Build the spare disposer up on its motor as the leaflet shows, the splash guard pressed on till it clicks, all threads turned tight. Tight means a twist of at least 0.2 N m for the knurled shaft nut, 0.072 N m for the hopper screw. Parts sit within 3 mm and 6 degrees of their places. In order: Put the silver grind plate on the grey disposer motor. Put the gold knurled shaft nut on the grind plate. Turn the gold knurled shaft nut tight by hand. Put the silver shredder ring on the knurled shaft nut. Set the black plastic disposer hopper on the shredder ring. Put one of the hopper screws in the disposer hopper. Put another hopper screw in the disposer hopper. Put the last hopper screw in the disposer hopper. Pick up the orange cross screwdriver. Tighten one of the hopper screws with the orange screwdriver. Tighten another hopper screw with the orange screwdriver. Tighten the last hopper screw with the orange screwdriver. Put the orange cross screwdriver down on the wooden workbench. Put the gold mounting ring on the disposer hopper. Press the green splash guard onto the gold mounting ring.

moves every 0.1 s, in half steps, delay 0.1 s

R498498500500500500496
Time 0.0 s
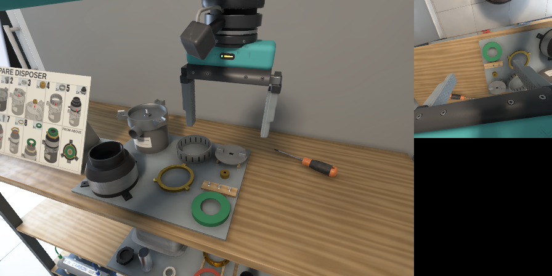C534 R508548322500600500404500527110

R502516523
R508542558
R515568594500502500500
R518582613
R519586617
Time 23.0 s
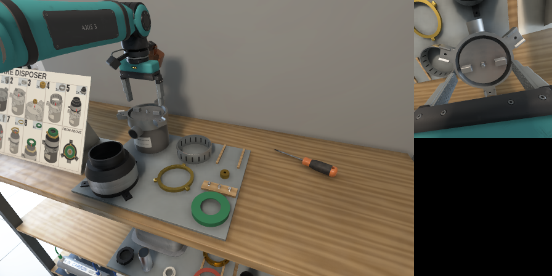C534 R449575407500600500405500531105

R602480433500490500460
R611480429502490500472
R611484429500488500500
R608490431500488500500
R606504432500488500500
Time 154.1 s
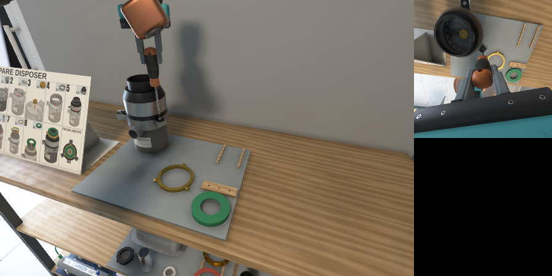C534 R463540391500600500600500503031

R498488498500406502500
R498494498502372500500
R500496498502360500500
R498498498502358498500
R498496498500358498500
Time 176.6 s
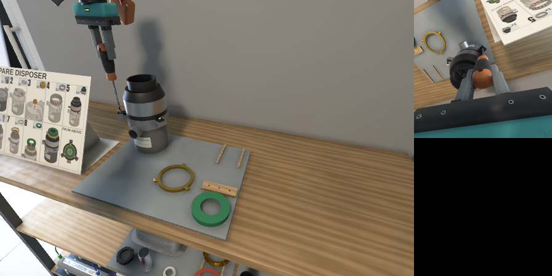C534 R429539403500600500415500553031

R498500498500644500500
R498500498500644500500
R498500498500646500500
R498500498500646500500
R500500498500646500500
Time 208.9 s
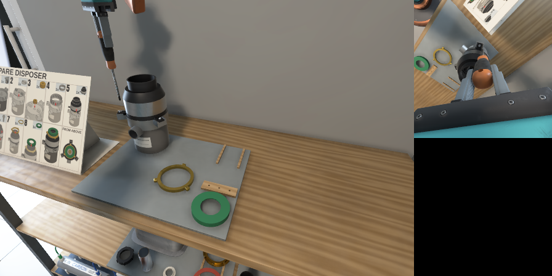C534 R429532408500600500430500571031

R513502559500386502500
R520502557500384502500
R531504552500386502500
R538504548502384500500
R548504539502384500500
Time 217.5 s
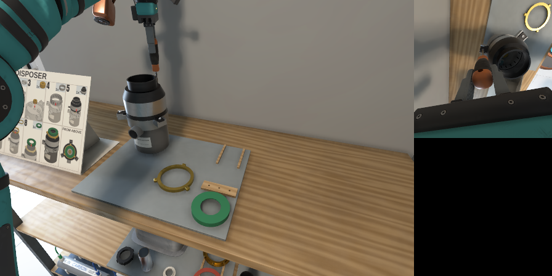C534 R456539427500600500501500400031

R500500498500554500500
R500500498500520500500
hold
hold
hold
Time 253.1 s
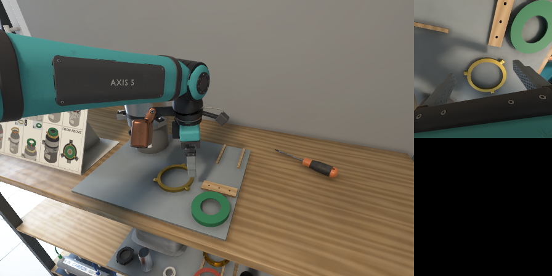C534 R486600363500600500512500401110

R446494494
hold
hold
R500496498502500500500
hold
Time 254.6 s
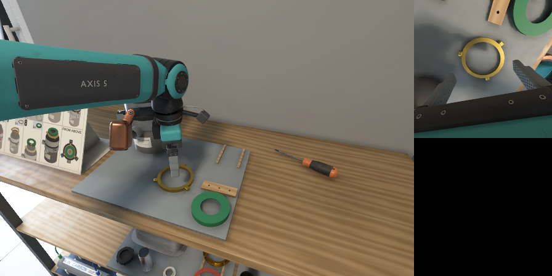C534 R477600363500600500520500402110

R477562494
R487552495
R496544497
R504534499
R510526500
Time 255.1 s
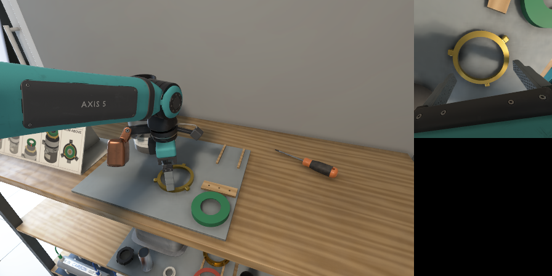C534 R473612362500600500520500402110

R518516503
R522508504
R520502504
hold
hold
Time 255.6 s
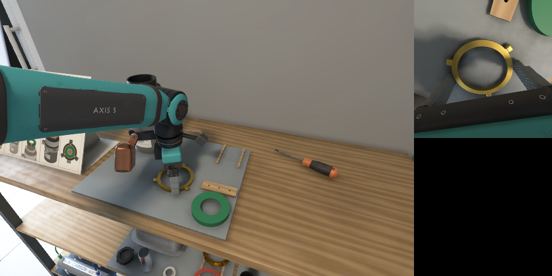C534 R476616363500600500520500402110

hold
hold
R498498498500500500460
R498498498500500500460
R498498498500500500460
R498498500500500500490
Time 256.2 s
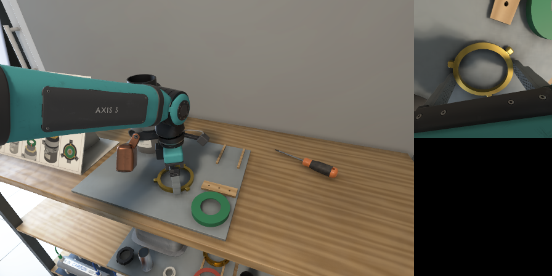C534 R477616362500600500520500402107

R498484500500500500490
R498456500500500500490
R498426502
R495402505
R492386513
R486374520
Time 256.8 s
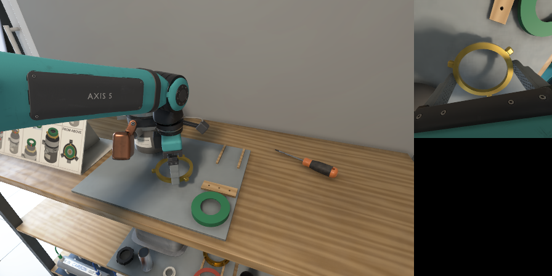C534 R476605363500600500520500402107

R483366525
R480362529
R480362531
R478362531500498500500
R480362529
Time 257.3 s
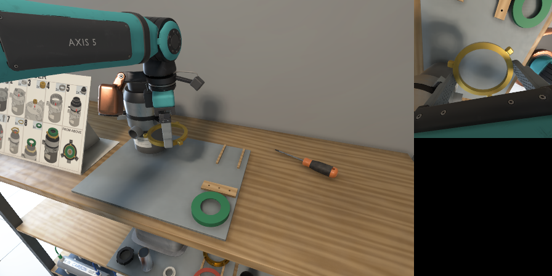C534 R473578369500600500520500402107

R478362529
R478368533
R472378540
R463406556
R449444580
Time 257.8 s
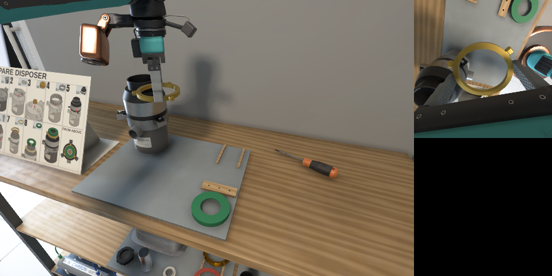C534 R469551376500600500520500402107

R437482598
R429506611
R426518614
R424522616
R438520596
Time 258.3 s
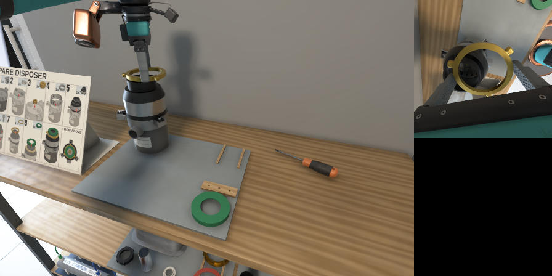C534 R456549397500600499520499402107

R460512562
R483504523
hold
hold
hold
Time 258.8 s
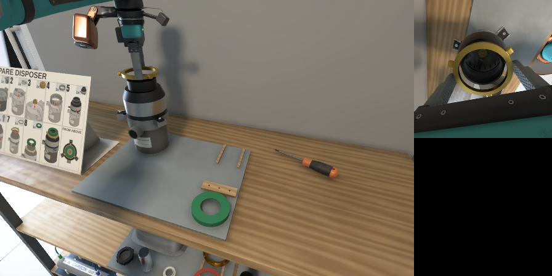C534 R449551407500600500520500402107

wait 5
R500508498
R500518498
R500528498
R500528498
R500526498
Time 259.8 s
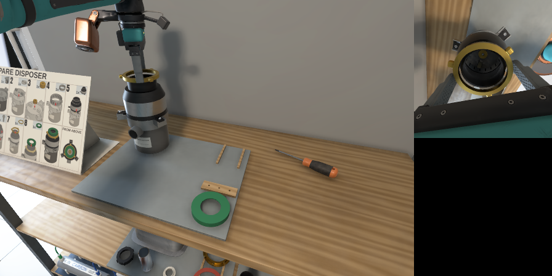C534 R450554407500600500520500402107

R500524498
R498524498
R499524496
R498516498
R500508498
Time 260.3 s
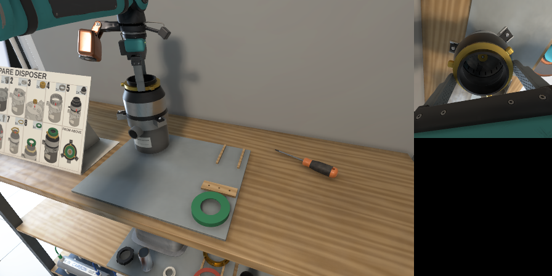C534 R449560407500600500520500402107

hold
hold
R500498498500500500510
hold
R500488498
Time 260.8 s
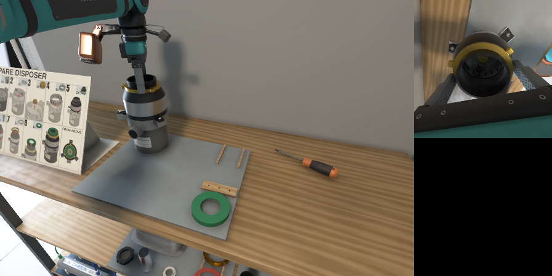C534 R450561407500600500520500402110

R500470498
R500450498
R498440498
R498446498
hold
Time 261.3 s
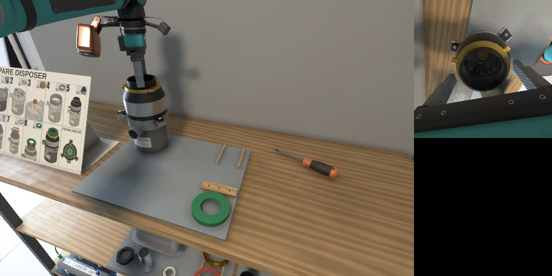C534 R450555407500600500520500402110

hold
hold
R500496498
hold
hold
hold
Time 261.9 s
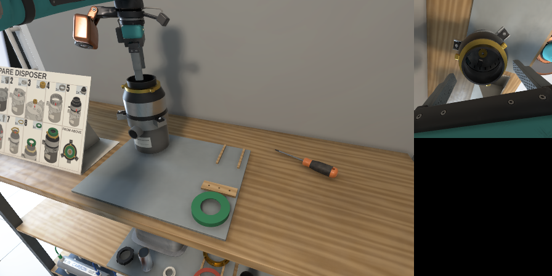C534 R449551407500600500520500402110

R525498464500518500500
R552498428500536500500
R574496396500550500500
R582496387500554500500
R581498389500556500500
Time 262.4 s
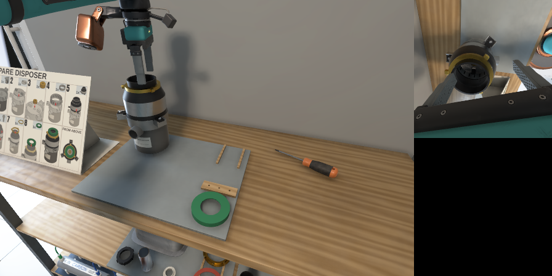C534 R457551396500600500502500400110

R581500391500556500500
R579506393500556498500
R574514396498554498500
R569534403498554498500
R565554410498554500500
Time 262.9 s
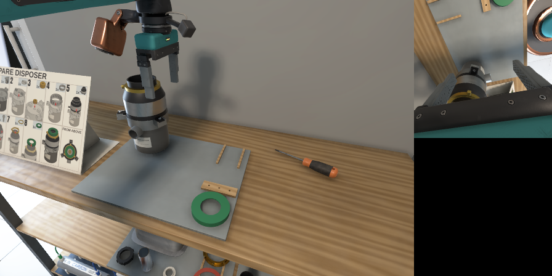C534 R473553375500600500463500407110

R560574416500554500500
R558586419500554500500
R553592422500554498500
R553596424500556498500
R553596424500556498500
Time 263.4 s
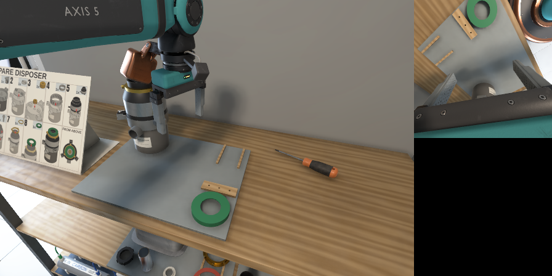C534 R486569358500600500431500428110

R555596425500556500500
R555598425500554500500
R555598425500554500500
R553598424498554498500
R550590428498552498500
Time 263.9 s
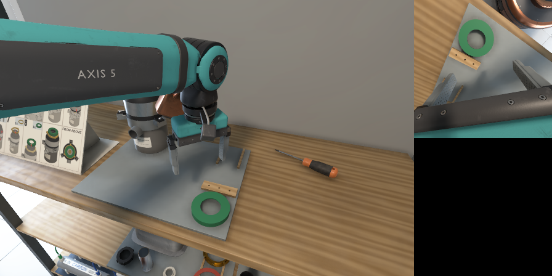C534 R497589343499600500408499460110

R536564448498538498500
hold
hold
hold
R498498500
hold
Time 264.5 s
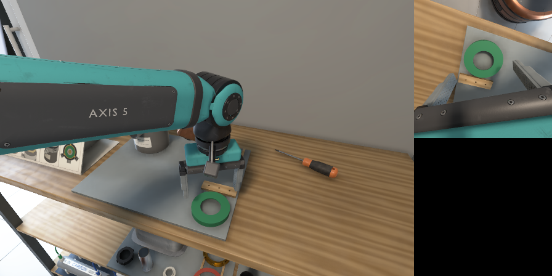C534 R503600335500600500402500480110

hold
hold
hold
R496498499
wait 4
R500526498
R500552498
